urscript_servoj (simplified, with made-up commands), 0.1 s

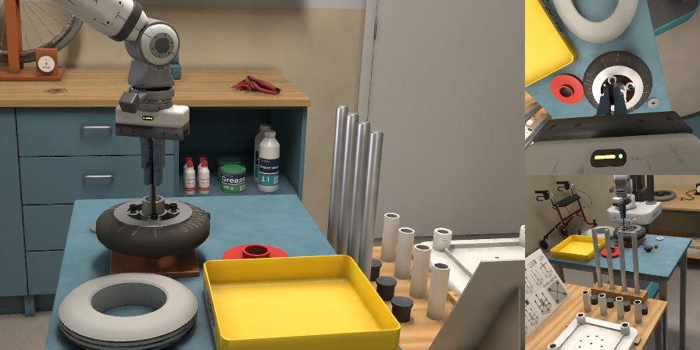R joints -22 24 100 0 56 -48, 546 200 168, 0 0 -100, -94 34 0, 5. Torso joints 489. Base. Camera 511 -932 534, 18 94 -30, 98 -18 4
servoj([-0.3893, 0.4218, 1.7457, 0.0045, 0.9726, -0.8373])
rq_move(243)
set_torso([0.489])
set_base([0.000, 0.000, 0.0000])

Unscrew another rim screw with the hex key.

servoj([-0.3898, 0.4218, 1.7465, 0.0033, 0.9703, -0.3040])
rq_move(255)
